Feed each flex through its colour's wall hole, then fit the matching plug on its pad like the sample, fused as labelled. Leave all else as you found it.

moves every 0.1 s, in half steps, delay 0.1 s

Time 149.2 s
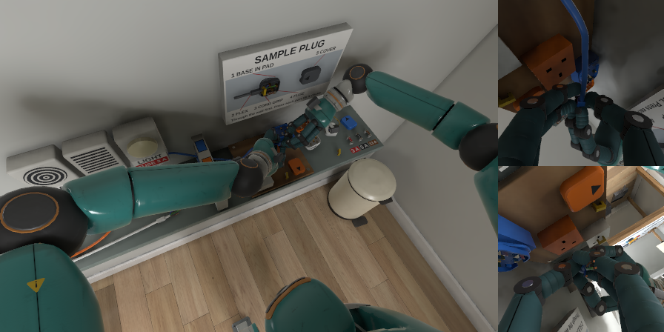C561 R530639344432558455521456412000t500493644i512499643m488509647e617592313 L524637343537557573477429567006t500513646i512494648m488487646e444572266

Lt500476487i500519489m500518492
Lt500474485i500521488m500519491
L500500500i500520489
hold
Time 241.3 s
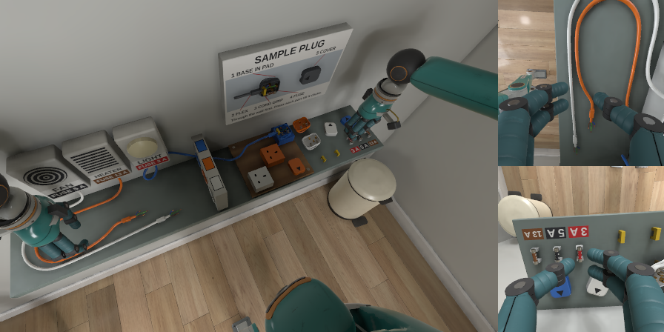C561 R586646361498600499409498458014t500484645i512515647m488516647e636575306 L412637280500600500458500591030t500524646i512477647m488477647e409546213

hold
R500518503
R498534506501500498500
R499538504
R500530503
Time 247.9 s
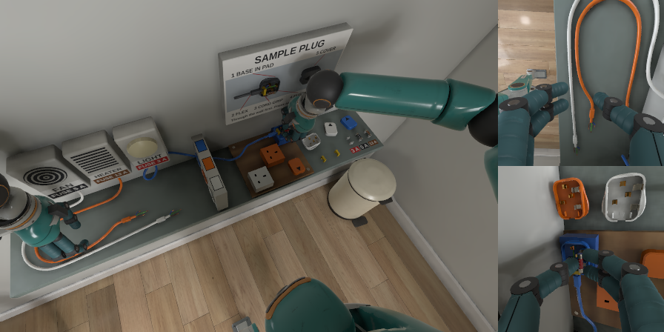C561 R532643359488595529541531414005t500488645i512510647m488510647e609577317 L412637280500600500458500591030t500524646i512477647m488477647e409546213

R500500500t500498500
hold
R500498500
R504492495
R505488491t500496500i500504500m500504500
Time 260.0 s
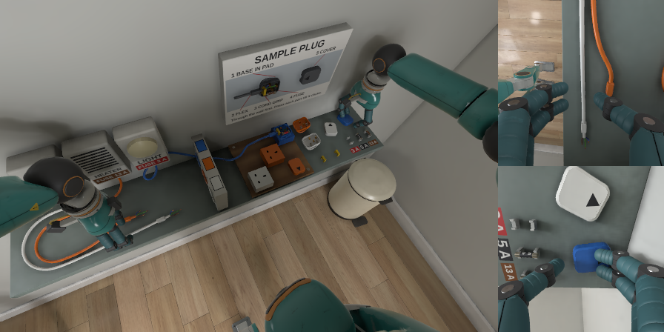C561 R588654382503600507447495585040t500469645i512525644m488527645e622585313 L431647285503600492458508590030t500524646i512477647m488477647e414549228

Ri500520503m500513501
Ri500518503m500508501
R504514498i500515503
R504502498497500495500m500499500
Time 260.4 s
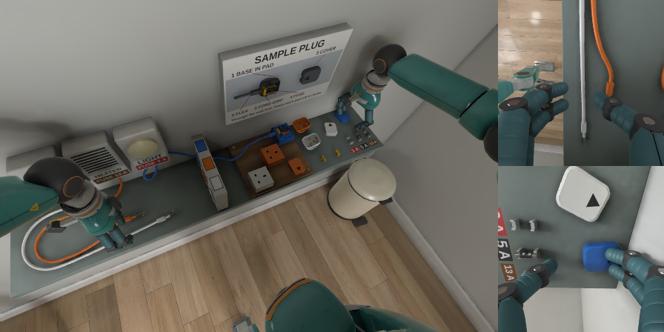C561 R588654382502600508447495584061t500463645i512539645m488543646e622585313 L431647285503600493458508590030t500524646i512477647m488477647e414549228

R502486497i500506502m500494500
R501472498i500500502m500493500
R500464500i500493501
R498476499i500489499
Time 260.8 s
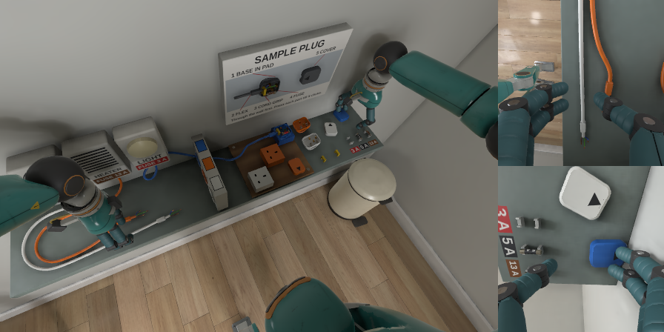C561 R588651382504600507447497584065t500462645i512550648m488540647e623583313 L431646286503600493458508590030t500524646i512477647m488477647e414549228

Ri500489499
Rm500499500
hold
R501502498500498500500t500504500i500496499m500496500
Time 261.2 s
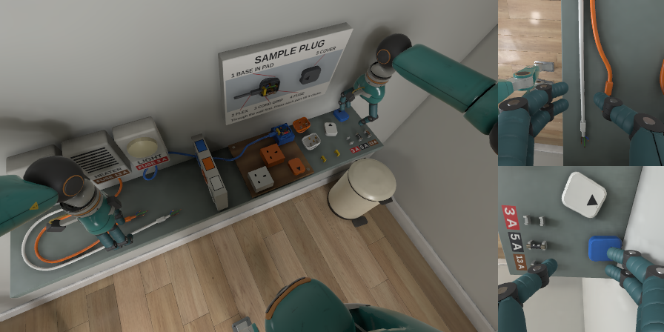C561 R588648381504600506447497585059t500462645i512539647m488538647e622582313 L431646286503600493458508590030t500524646i512477647m488477647e414549228

R502502497500484500500i500495499m500495500
R502502497500470500500t500501500i500499500m500499500
R501500496500464500500t500505500i500496500m500496500
R502500494500464500500t500501500m500498500
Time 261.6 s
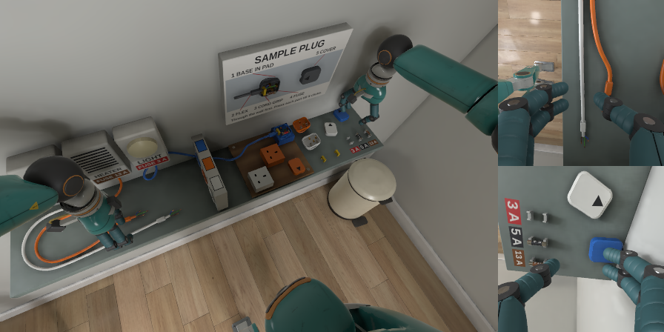C561 R588648381503600507435497576052t500465645i512535646m488534647e624582312 L431646286503600493458508590030t500524646i512477647m488477647e414549228

R502502494500464500500t500505499i500496499m500496499
R501502496500464500500t500499500i500499500m500499500
R500500497500464500500t500499500
R500500500498464499500
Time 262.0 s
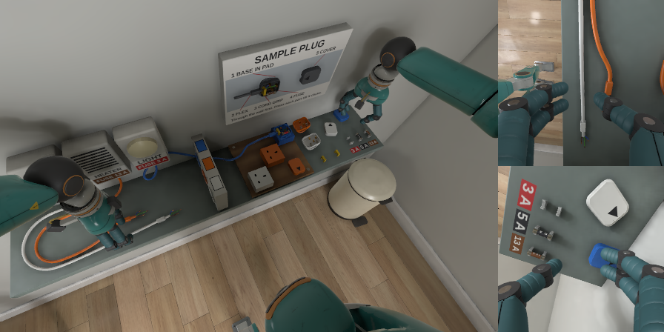C561 R588648380502600508419497558046t500468645i512532646m488531646e626582311 L431646286503600493458508590030t500524646i512477647m488477647e414549228

R499502502497464500500e499494502
R498502503499464502500
R498500506500464500500
R497500508500464500500
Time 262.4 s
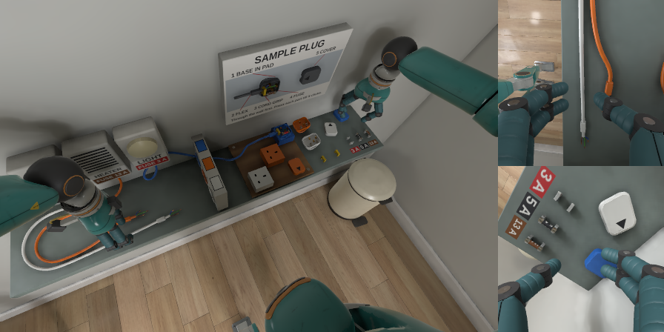C561 R588648380500600508406497534048t500467645i512532646m488532647e626581312 L431647286503600492458508590030t500524646i512477647m488477647e414549228

R494500508500464500500
R494502511500464500500
R494502511500462500500
R494500511500462500500
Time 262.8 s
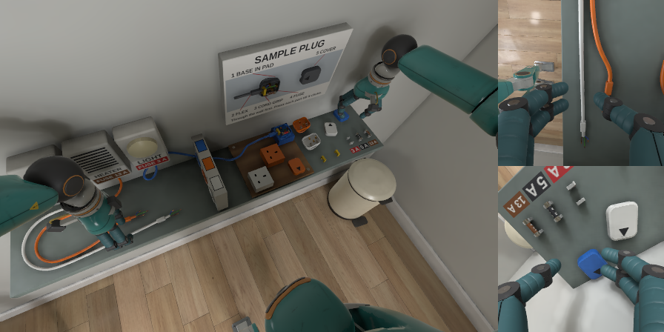C561 R587648382498600508400497507048t500467645i512532646m488532647e624582312 L431646286503600493458508590030t500524646i512477647m488477647e414549228

R493500512500464500500
R492500514500464500500
R492500514500464500500
R492500517500464500500
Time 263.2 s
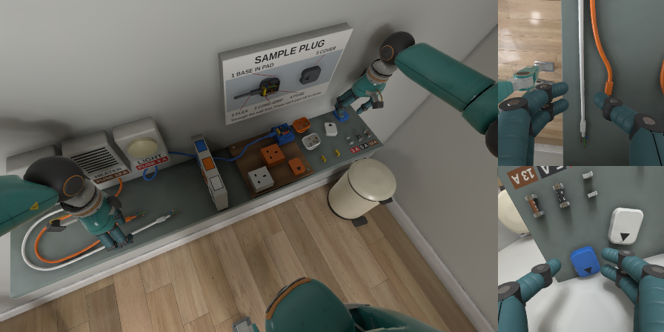C561 R585648385495600507403497476048t500467645i512532646m488532647e620583314 L431646286503600493458508590030t500524646i512477647m488477647e414549228

R492502517500464500500
R492502517500466500500
R496500512500478500500
hold
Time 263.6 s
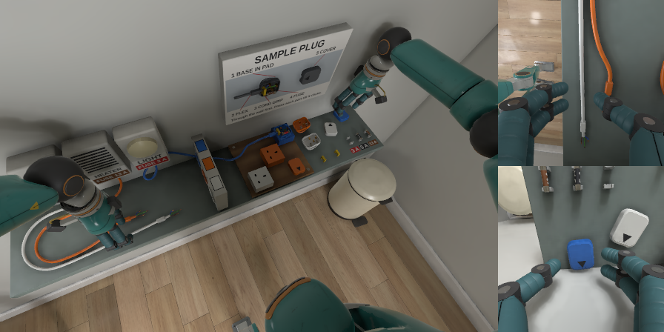C561 R584648388494600505411497454048t500467645i512532646m488532647e615584315 L431646286503600493458508590030t500524646i512477647m488477647e414549228

hold
hold
R499518502501500498500
R496532502
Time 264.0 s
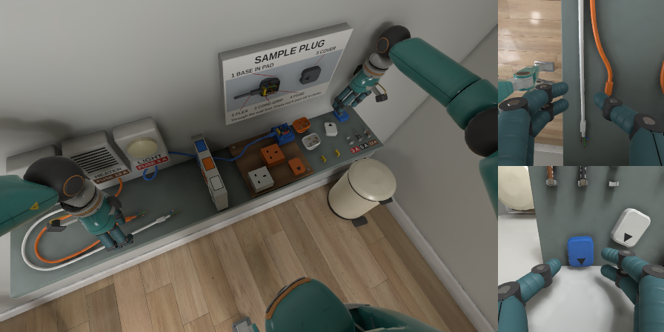C561 R584648389494600505413497451048t500467645i512532646m488532647e613584316 L431646286503600493458508590030t500524646i512477647m488477647e414549228

R497534500
R500526500
R500520500
R500516500
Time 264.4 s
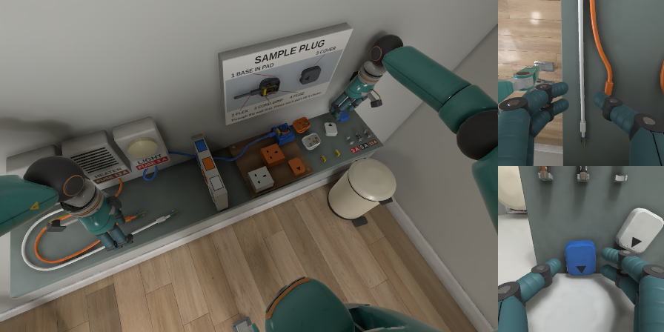C561 R583655389494600506413498451048t500467645i512532646m488532647e612587316 L431646286503600493458508590030t500524646i512477647m488477647e414549228

R500510500
hold
Rt500504500i500496500m500496500
Rt500508500i500493500m500493500
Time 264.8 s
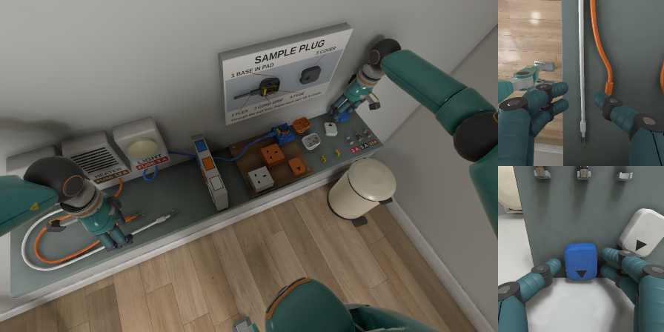C561 R583656389494600506413498451048t500467645i512532646m488532647e611588316 L431646285503600493458508590030t500524646i512477647m488477647e414549228

Rt500506499i500495499m500495499
Rt500511497i500491498m500491498
Rt500515496i500487497m500488497
R498498499
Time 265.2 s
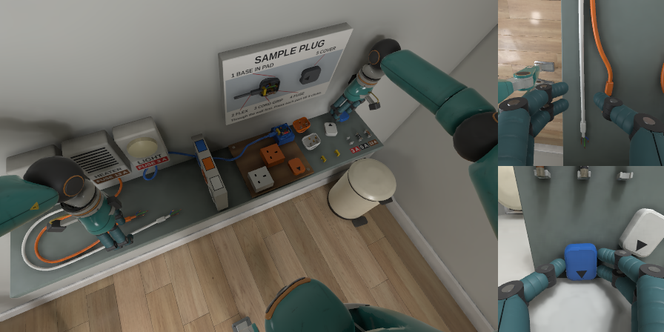C561 R583656389494600506413498451036t500474644i512527645m488526646e611588316 L431647286503600493458508590030t500524646i512477647m488477647e414549228

R500490500
R499484502t500513496m500489497
R499482502
R500488500
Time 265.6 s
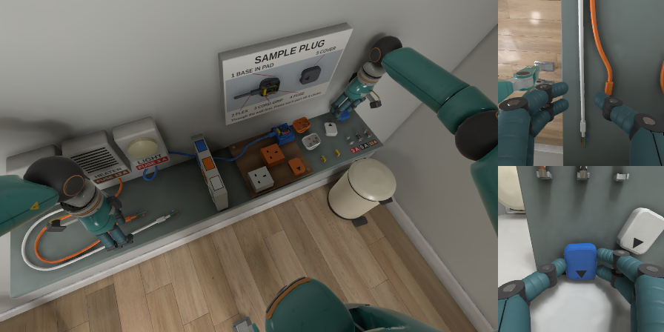C561 R583654389494600506413498451034t500474645i512525646m488525646e612587316 L431646286503600493458508590030t500524646i512477647m488477647e414549228

hold
hold
hold
R505500491500486500500e514492496
R512500481501472498500
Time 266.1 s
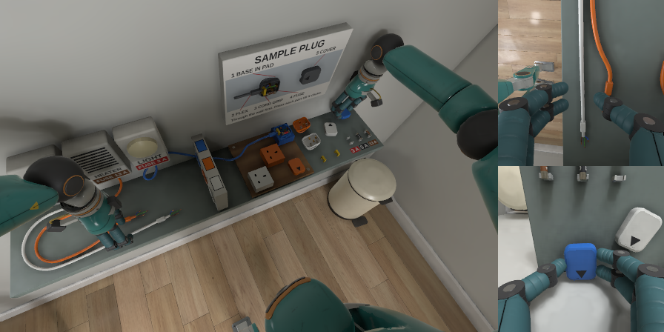C561 R583653389494600506413498450034t500474645i512525646m488525646e613586316 L431646286503600493458508590030t500524646i512477647m488477647e414549228

R516498480501468498500
R515502481498468499500
R511500486499468502500
R510500487499468502500
